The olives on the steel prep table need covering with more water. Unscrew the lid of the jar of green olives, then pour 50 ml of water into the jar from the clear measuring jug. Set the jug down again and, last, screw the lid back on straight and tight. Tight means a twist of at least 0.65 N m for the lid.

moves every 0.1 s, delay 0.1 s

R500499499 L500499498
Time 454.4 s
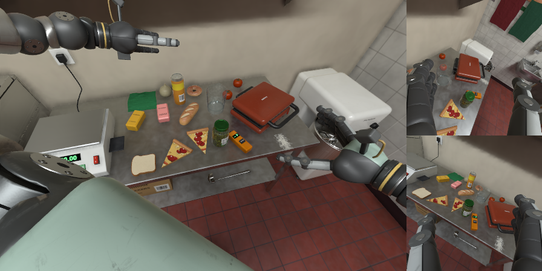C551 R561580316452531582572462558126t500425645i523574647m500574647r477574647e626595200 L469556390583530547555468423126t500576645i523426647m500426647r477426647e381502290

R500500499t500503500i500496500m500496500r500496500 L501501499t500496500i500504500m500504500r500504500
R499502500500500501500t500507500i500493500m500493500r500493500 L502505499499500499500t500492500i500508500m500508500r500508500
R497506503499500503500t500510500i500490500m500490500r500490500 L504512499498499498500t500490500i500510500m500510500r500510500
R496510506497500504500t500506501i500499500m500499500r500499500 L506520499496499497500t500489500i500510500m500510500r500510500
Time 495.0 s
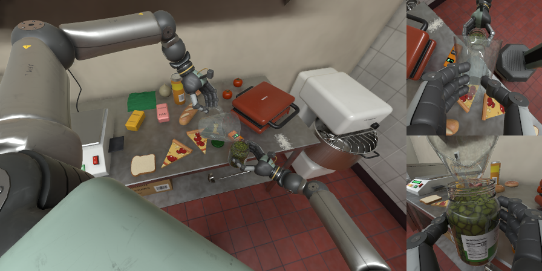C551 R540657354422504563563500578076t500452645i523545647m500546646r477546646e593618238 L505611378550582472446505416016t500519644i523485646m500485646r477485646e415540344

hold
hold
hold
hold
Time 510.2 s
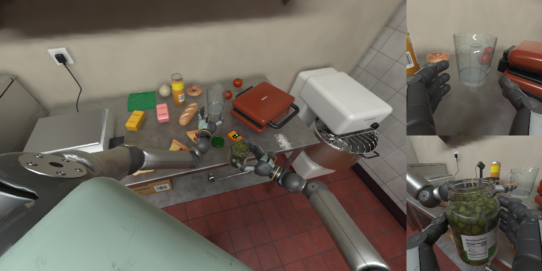C551 R540657354422503563563500578076t500452645i523545647m500546646r477546646e592618238 L511660417526508596597502474084t500551645i523450646m500450647r477450647e434614320

L501493476491514512500
L503493482489516514500
L505494484488517515500
L505494485488517516500
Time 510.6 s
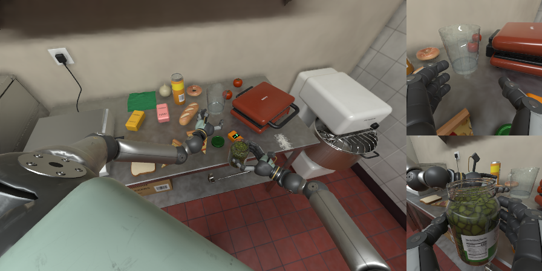C551 R540657354422504563563500578076t500452645i523545647m500546646r477546646e593618238 L513658408542529586587514452084t500551645i523450646m500450647r477450647e416602326

L505495485488517517500
L505497486487517517500
L504499487486516517500e495471516
L504500488486516518500
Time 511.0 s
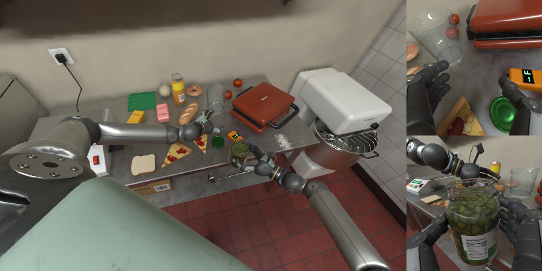C551 R540657354422503563563500578076t500452645i523545647m500546646r477546646e593618238 L515658402551555566567523430084t500551645i523450646m500450647r477450647e409589331

L504501488487515519500
L504501489487515519500
L504501488486515519500
L504502489487514519500
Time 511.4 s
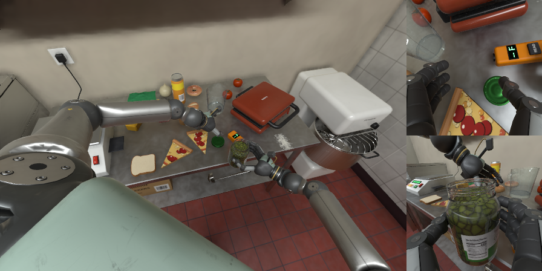C551 R540657354422504563563500578076t500452645i523545647m500546646r477546646e593618238 L517660397544579543542524412084t500551645i523450646m500450647r477450647e416582338

L505503489487514519500
L505503489487514520500
L505503488487514520500
L506504488487514520500
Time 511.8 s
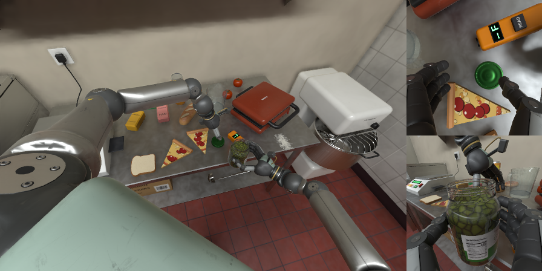C551 R540657354422504563563500578076t500452645i523545647m500546646r477546646e593618238 L518663392526595519517515403084t500551645i523450646m500450647r477450647e434579345

L506504489488513519500
L505503490490511516500
L503501492493509512500
L501500494496506508500
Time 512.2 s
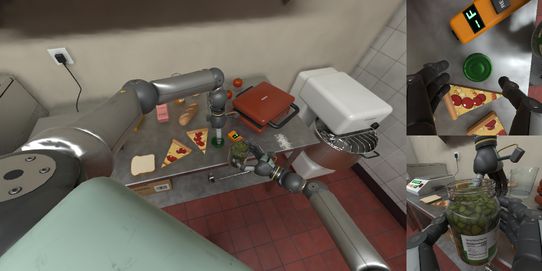C551 R540657354422503563563500578076t500452645i523545647m500546646r477546646e592618238 L519665388504600502498502400084t500551645i523450646m500450647r477450647e457575347

L501499495497503505500
hold
hold
hold
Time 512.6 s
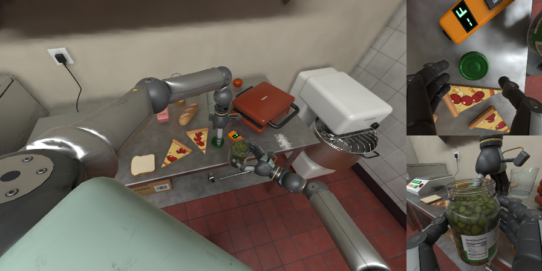C551 R540657354422503563563500578076t500452645i523545647m500546646r477546646e592618238 L519665388500600499495499400084t500551645i523450646m500450647r477450647e463574347

hold
hold
L499498498
hold
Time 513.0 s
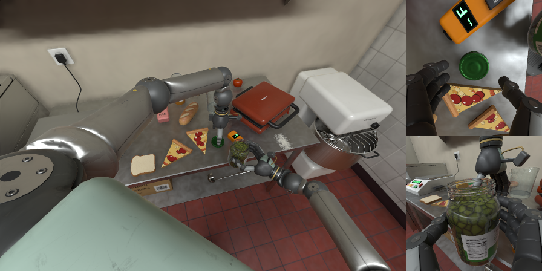C551 R540657354422503563563500578076t500452645i523545647m500546646r477546646e592618238 L519665388500600499495499400084t500551645i523450646m500450647r477450647e463574347

hold
hold
L499501498
L499503498
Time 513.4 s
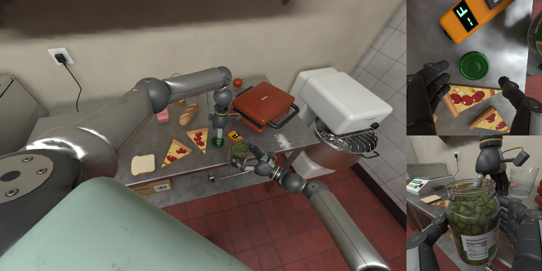C551 R540657354422503563563500578076t500452645i523545647m500546646r477546646e592618238 L519666388500600499495499400084t500551645i523450646m500450647r477450647e463574347

L500507498501500500500
L500511498
L499515497
L499517497501501500500
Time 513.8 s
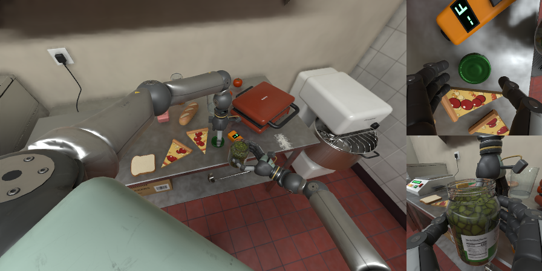C551 R540657354422503563563500578076t500452645i523545647m500546646r477546646e592618238 L519671388500600499495499400084t500551645i523450646m500450647r477450647e464577346

L499516498
L500513498
L500508497
L500504498
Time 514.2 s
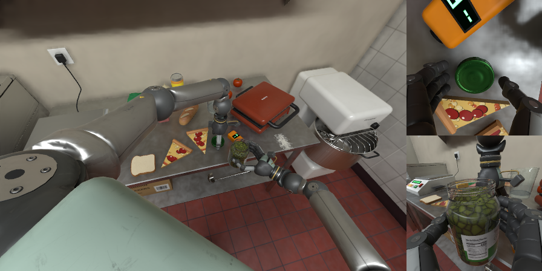C551 R540657354422503563563500578076t500452645i523545647m500546646r477546646e592618238 L519677388500600500494500400084t500551645i523450646m500450647r477450647e466580344

L499501498
hold
hold
Lt500496500i500502500m500501500r500501500
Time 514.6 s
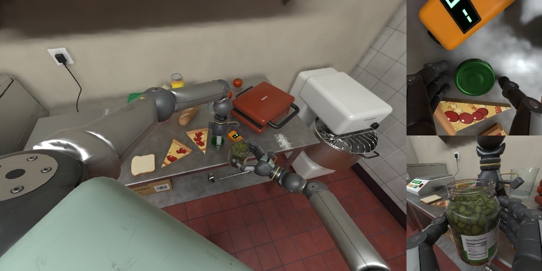C551 R540657354422503563563500578076t500452645i523545647m500546646r477546646e592618238 L520678388500600500494500400084t500551645i523450646m500450647r477450647e466580344

Lt500493500i500505500m500505500r500505500
hold
Lt500497500i500506500m500505500r500505500
Li500506500m500505500r500505500
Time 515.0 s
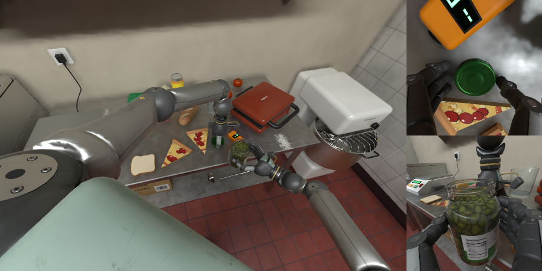C551 R540657354422503563563500578076t500452645i523545647m500546646r477546646e592618238 L519678388500600500494500400075t500546645i523454646m500453647r477454647e466580344

Lm500505500r500505500
Lt500499500i500505500m500505500r500505500
Lt500498500i500505500m500505500r500505500
Lt500497500i500505500m500505500r500505500
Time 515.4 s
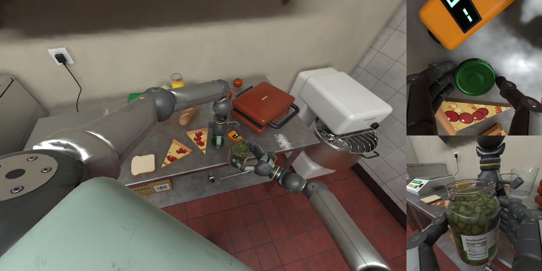C551 R540657354422503563563500578076t500452645i523545647m500546646r477546646e592618238 L519678388500600500494500400070t500546645i523459646m500458646r477459647e466580344

Lt500496500i500505500m500505500r500505500
Lt500500499i500505500m500501500r500505500
Lt500501500i500505500r500505500
Lt500501500i500505500r500505500
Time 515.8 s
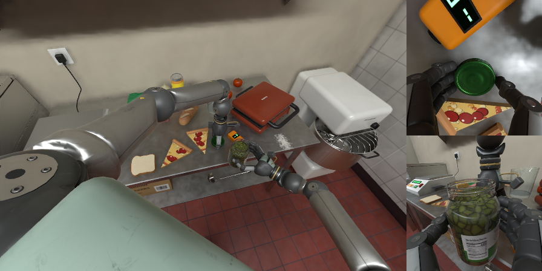C551 R540657354422503563563500578076t500452645i523545647m500546646r477546646e592618238 L519678388500600500494500400069t500545645i523464646m500459646r477463647e466580344

Li500505500r500505500
Li500505500r500505500
Lr500505500
Lt500498500i500500501r500501500
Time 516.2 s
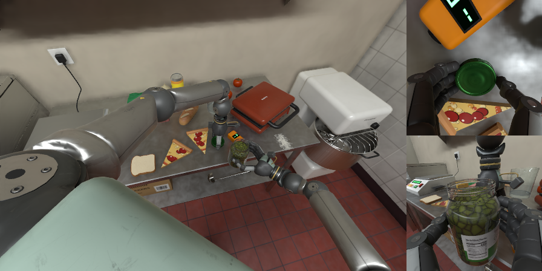C551 R540657354422503563563500578076t500452645i523545647m500546646r477546646e592618238 L519678388500600500494500400070t500546645i523467646m500459646r477467647e466580344

Lt500485499i500505499m500507500r500506499
Lt500472495i500512497m500514498r500512497
Lt500464491i500517496m500518497r500517496
Li500518496m500518497r500518496
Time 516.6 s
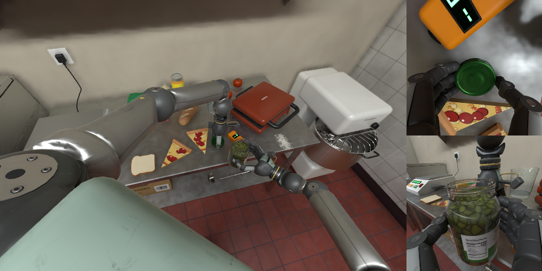C551 R540657354422503563563500578076t500452645i523545647m500546646r477546646e592618238 L519678388500600500494500400065t500543645i523468646m500461646r477467646e466580344

Lt500465491i500520496m500520497r500520496
hold
hold
hold
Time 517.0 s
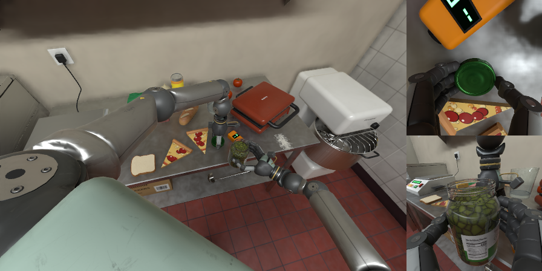C551 R540657354422503563563500578076t500452645i523545647m500546646r477546646e592618238 L519678388500600500494500400064t500542645i523468646m500461646r477468647e466580344

hold
L500494497e505495501
L500487497e503492503
L500475499e499488504
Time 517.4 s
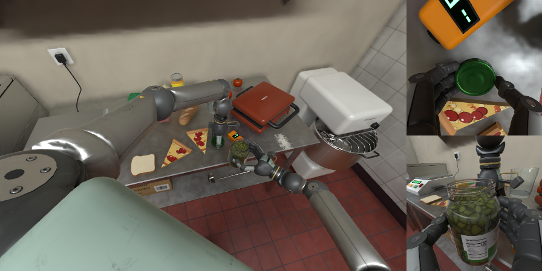C551 R540656354422503563563500578076t500452645i523545647m500546646r477546646e592618238 L520675388500600500494500400064t500542645i523468647m500461646r477468647e465578345

L500466498
L501457499e498478507
L502453499e500469508
L503450499e502462508
